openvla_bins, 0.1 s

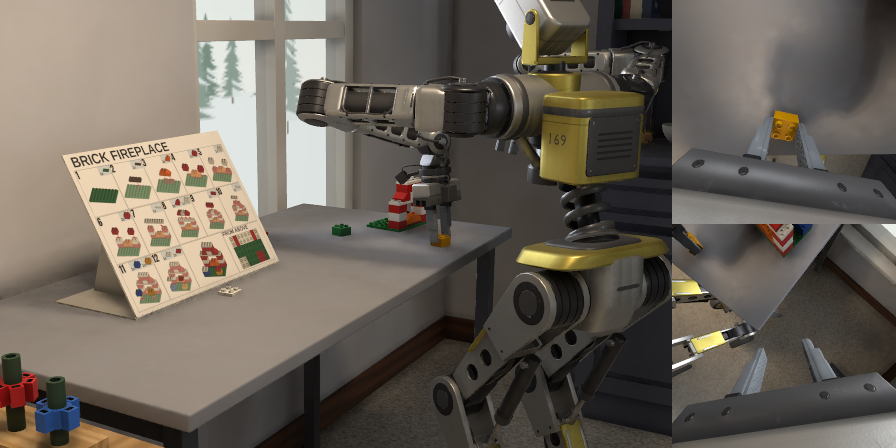R 423 -189 2183, -22 97 13, -37 -20 91, 50. L 230 26 1950, 9 99 13, 72 -15 68, 30. Base. Camera 479, 0 -98 -22

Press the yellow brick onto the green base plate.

128 128 128 128 128 128 117 120 120 132 128 127 128 0 128 128 128
